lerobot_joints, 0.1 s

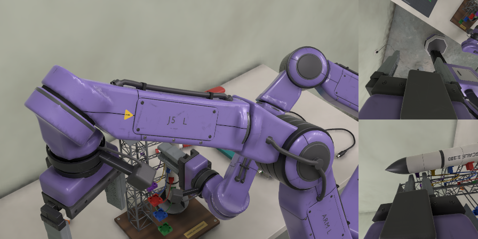R joints 117 -10 54 99 -7 123 -2, 558 48 254, 98 -21 0, 0 0 -100, 22. L joints 160 -7 -65 62 84 -149 8, 368 470 562, 0 0 -100, 0 -100 0, 94. Torso joints 730. Camera 11 765 1132, 44 -62 -65, -82 -57 -1
{"right_j1.pos": 117.5, "right_j2.pos": -9.9, "right_j3.pos": 54.5, "right_j4.pos": 99.2, "right_j5.pos": -7.2, "right_j6.pos": 123.1, "right_j7.pos": -1.8, "right_grip.pos": 23, "left_j1.pos": 159.8, "left_j2.pos": -6.9, "left_j3.pos": -64.8, "left_j4.pos": 62.3, "left_j5.pos": 84.2, "left_j6.pos": -149.2, "left_j7.pos": 7.5, "left_grip.pos": 100, "t1.pos": 729.7}

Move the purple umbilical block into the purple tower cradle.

{"right_j1.pos": 117.4, "right_j2.pos": -9.9, "right_j3.pos": 54.5, "right_j4.pos": 99.2, "right_j5.pos": -7.2, "right_j6.pos": 123.1, "right_j7.pos": -1.9, "right_grip.pos": 0, "left_j1.pos": 159.8, "left_j2.pos": -6.9, "left_j3.pos": -64.8, "left_j4.pos": 62.2, "left_j5.pos": 84.2, "left_j6.pos": -149.2, "left_j7.pos": 7.5, "left_grip.pos": 100, "t1.pos": 729.7}
